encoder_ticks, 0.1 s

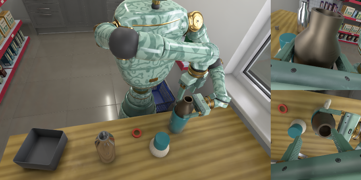R joints 120 8 -106 99 -94 91 -133, 392 18 310, -1 -1 -100, -18 98 -1, 70. L joints 35 35 -46 94 143 -75 118, 396 34 187, -21 -96 -17, -98 21 0, 83. Torso joints 379. Base. Camera 716 -397 817, -61 30 -73, 39 92 5
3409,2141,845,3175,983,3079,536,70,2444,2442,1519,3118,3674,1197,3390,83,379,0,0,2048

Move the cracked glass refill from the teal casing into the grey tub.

3400,2097,850,3126,985,3079,533,70,2444,2442,1519,3119,3674,1198,3391,77,379,0,0,2048
